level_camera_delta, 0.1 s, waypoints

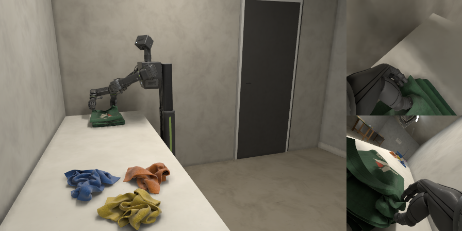R -759 477 2227, 7 93 -35, 17 -36 -92, 35, tips 12 16 104, 18 63 105, 3 63 105, -11 64 102, -24 66 92. L -567 483 2290, 16 89 -42, 31 -45 -84, 35, tips 12 -16 104, 18 -63 105, 3 -63 105, -11 -64 103, -23 -65 92. Base. Camera 1372, 0 24 97, 100 2 0

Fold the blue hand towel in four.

R482499560514501503501t500500500i500500500r500500500l500500500 L485496561531495513501t500500500i500500500m500500500r500500500l500500500 B500500500
